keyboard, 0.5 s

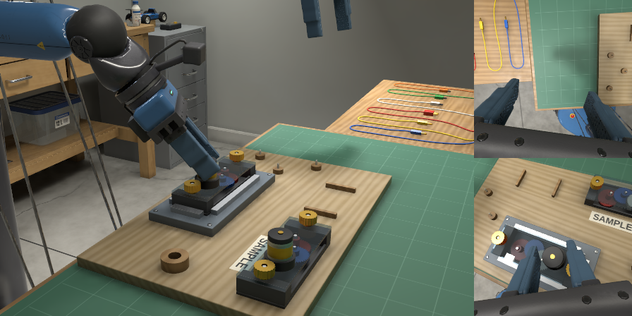R -41 280 693, 61 79 3, 6 0 -100, 39. L 178 140 1036, 18 98 -12, -66 3 -75, 94. Base. Camera 370, 0 37 93, 100 0 0

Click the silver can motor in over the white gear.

R> r22
